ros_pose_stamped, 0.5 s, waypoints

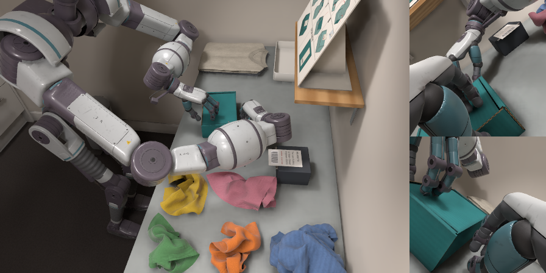R 688 72 849, -24 41 -88, -45 76 47, 8, tips 22 44 153, 30 72 154, 6 72 154. L 519 47 879, 31 7 -95, -95 2 -31, 44, tips 22 -25 153, 30 -89 155, 6 -90 155. Base. Camera 774 -873 1728, -19 68 -71, 98 21 -7
right_pose: {position: {x: 0.6877, y: 0.0721, z: 0.8490}, orientation: {x: 0.257, y: -0.935, z: -0.236, w: 0.063}}
right_gripper: {position: 0.0079}
right_thumb: {thumb_x: 0.0217, thumb_y: 0.0437, thumb_z: 0.1534}
right_index: {index_x: 0.0302, index_y: 0.0719, index_z: 0.1543}
right_middle: {middle_x: 0.0059, middle_y: 0.0721, middle_z: 0.1545}
left_pose: {position: {x: 0.5190, y: 0.0469, z: 0.8793}, orientation: {x: -0.695, y: 0.701, z: -0.084, w: 0.135}}
left_gripper: {position: 0.0438}
left_thumb: {thumb_x: 0.0215, thumb_y: -0.0254, thumb_z: 0.1532}
left_index: {index_x: 0.0296, index_y: -0.0893, index_z: 0.1547}
left_middle: {middle_x: 0.0056, middle_y: -0.0901, middle_z: 0.1546}
base: {forward: 0.0000, left: 0.0000, turn_left: 0.000}

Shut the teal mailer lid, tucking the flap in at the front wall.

right_pose: {position: {x: 0.6991, y: 0.0614, z: 0.8666}, orientation: {x: 0.196, y: -0.958, z: -0.206, w: 0.045}}
right_gripper: {position: 0.0285}
right_thumb: {thumb_x: 0.0217, thumb_y: 0.0331, thumb_z: 0.1534}
right_index: {index_x: 0.0302, index_y: 0.0829, index_z: 0.1542}
right_middle: {middle_x: 0.0059, middle_y: 0.0832, middle_z: 0.1544}
left_pose: {position: {x: 0.5246, y: 0.0485, z: 0.9022}, orientation: {x: -0.688, y: 0.717, z: -0.069, w: 0.089}}
left_gripper: {position: 0.0349}
left_thumb: {thumb_x: 0.0215, thumb_y: -0.0294, thumb_z: 0.1532}
left_index: {index_x: 0.0297, index_y: -0.0829, index_z: 0.1545}
left_middle: {middle_x: 0.0056, middle_y: -0.0849, middle_z: 0.1546}
base: {forward: 0.0002, left: 0.0000, turn_left: 0.000}
